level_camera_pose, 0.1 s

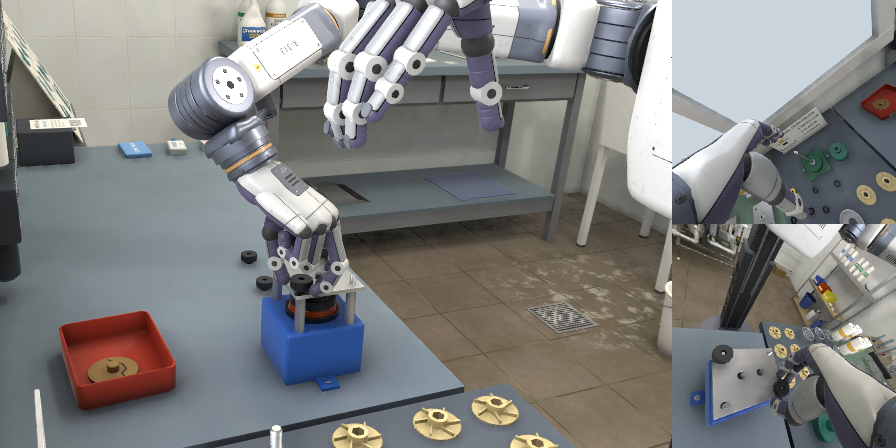R -17 368 727, 0 100 0, 95 0 -32, 28, tips 15 26 124, 23 69 126, 6 69 125, -10 42 59, -22 40 54. L 64 115 476, 0 100 0, 92 0 40, 96, tips 15 12 123, 21 -106 124, 4 -106 125, -13 -107 122, -28 -104 102. Base. Camera 505, 2 38 92, 100 -6 0
R496592432500600500595500468028t500500500i500500500m500500500r500500500l500500500 L516529369500600500592500540096t500500500i500500500m500500500r500500500l500500500 B500500500

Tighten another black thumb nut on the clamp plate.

R496592432499600500598501518028i500499500r500500504l500500501 L516529369500600500592500539096
